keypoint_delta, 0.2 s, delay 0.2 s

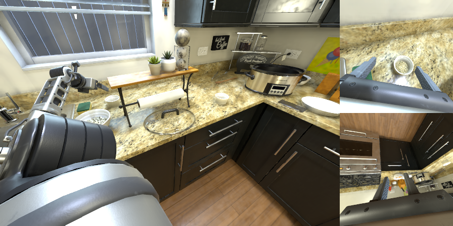R 485 155 -140, 42 71 57, -81 0 59, 40. L -417 300 646, 6 64 76, 100 0 -8, 106. Base. Head 52 36. Camera 438, 0 59 81, 100 0 0

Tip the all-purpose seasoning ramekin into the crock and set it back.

R500500500 L529546511505499495506499502 B500500500
